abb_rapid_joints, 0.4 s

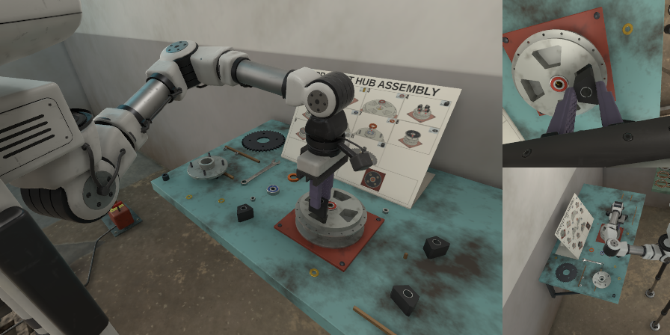R joints -10 107 88 116 74 85 2, 524 -328 115, 0 1 -100, -96 30 0, 27. Torso joints 597. Base. Camera 75 -438 500, 71 44 -55, 47 -88 -9
MoveAbsJ [-10.3,106.6,87.8,115.7,73.8,85.1,2.2], vmax, fine, tool0;
g_MoveTo 26.9;
Set_torso [597.3];
Set_base [0.0,0.0,0.0];

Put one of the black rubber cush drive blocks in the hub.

MoveAbsJ [-10.4,106.5,88.0,115.8,74.3,84.8,2.2], vmax, fine, tool0;
g_MoveTo 25.4;
